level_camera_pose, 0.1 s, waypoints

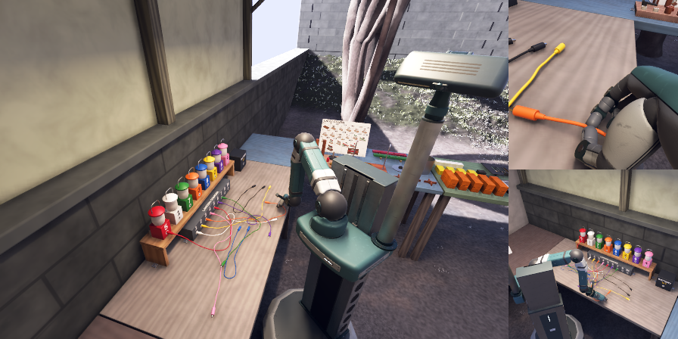R 171 983 1228, -50 83 24, 43 -1 90, 0, tips 19 36 106, 20 49 108, 7 44 66. Base. Camera 1752, 1 51 86, 100 -2 0
R543746557450583524543499590000t500500500i500500500m500500500 B500500500

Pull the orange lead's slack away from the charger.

R543741555450583524543500590000t499496500i499509499m500499505 B500500501
